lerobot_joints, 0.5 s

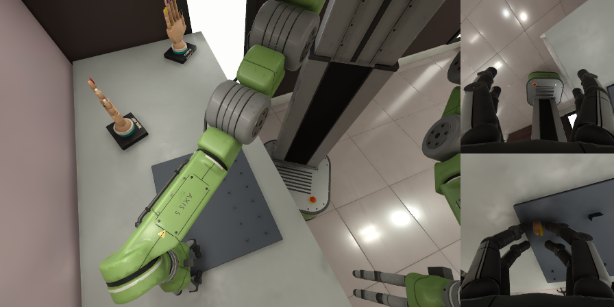R joints 19 45 13 29 150 114 -77, 617 -345 27, -7 16 -98, -93 -36 0, 25, tips 18 -21 146, 18 20 147, -18 21 146, -18 -21 147. L joints -11 13 38 62 120 148 -139, 562 106 101, 0 0 -100, 0 -100 0, 126, tips 18 74 147, 18 -74 147, -18 -74 147, -18 74 147. Torso joints 746. Base. Camera 602 -239 638, -47 -13 -87, -24 97 -1
{"right_j1.pos": 18.8, "right_j2.pos": 44.6, "right_j3.pos": 12.8, "right_j4.pos": 29.2, "right_j5.pos": 150.1, "right_j6.pos": 113.9, "right_j7.pos": -77.4, "right_grip.pos": 20, "right_thumb_x.pos": 18.1, "right_thumb_y.pos": -21.0, "right_thumb_z.pos": 146.5, "right_index_x.pos": 18.4, "right_index_y.pos": 20.4, "right_index_z.pos": 146.6, "right_middle_x.pos": -18.4, "right_middle_y.pos": 20.7, "right_middle_z.pos": 146.3, "right_ring_x.pos": -18.4, "right_ring_y.pos": -20.8, "right_ring_z.pos": 146.6, "left_j1.pos": -10.8, "left_j2.pos": 13.0, "left_j3.pos": 38.2, "left_j4.pos": 61.5, "left_j5.pos": 120.2, "left_j6.pos": 147.6, "left_j7.pos": -139.1, "left_grip.pos": 100, "left_thumb_x.pos": 18.4, "left_thumb_y.pos": 74.0, "left_thumb_z.pos": 146.6, "left_index_x.pos": 18.4, "left_index_y.pos": -74.1, "left_index_z.pos": 146.5, "left_middle_x.pos": -18.4, "left_middle_y.pos": -74.1, "left_middle_z.pos": 146.5, "left_ring_x.pos": -18.4, "left_ring_y.pos": 74.1, "left_ring_z.pos": 146.5, "t1.pos": 745.5, "forward.pos": 0.0, "left.pos": 0.0, "turn_left.pos": 0.0}

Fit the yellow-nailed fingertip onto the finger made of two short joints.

{"right_j1.pos": 18.9, "right_j2.pos": 43.3, "right_j3.pos": 13.9, "right_j4.pos": 30.0, "right_j5.pos": 149.6, "right_j6.pos": 114.6, "right_j7.pos": -77.8, "right_grip.pos": 12, "right_thumb_x.pos": 18.1, "right_thumb_y.pos": -16.0, "right_thumb_z.pos": 146.5, "right_index_x.pos": 18.4, "right_index_y.pos": 15.4, "right_index_z.pos": 146.6, "right_middle_x.pos": -18.4, "right_middle_y.pos": 16.7, "right_middle_z.pos": 146.3, "right_ring_x.pos": -18.4, "right_ring_y.pos": -15.8, "right_ring_z.pos": 146.6, "left_j1.pos": -10.8, "left_j2.pos": 13.0, "left_j3.pos": 38.2, "left_j4.pos": 61.5, "left_j5.pos": 120.2, "left_j6.pos": 147.6, "left_j7.pos": -139.1, "left_grip.pos": 100, "left_thumb_x.pos": 18.4, "left_thumb_y.pos": 74.0, "left_thumb_z.pos": 146.6, "left_index_x.pos": 18.4, "left_index_y.pos": -74.1, "left_index_z.pos": 146.5, "left_middle_x.pos": -18.4, "left_middle_y.pos": -74.1, "left_middle_z.pos": 146.5, "left_ring_x.pos": -18.4, "left_ring_y.pos": 74.1, "left_ring_z.pos": 146.5, "t1.pos": 745.5, "forward.pos": -0.3, "left.pos": 0.0, "turn_left.pos": 0.0}
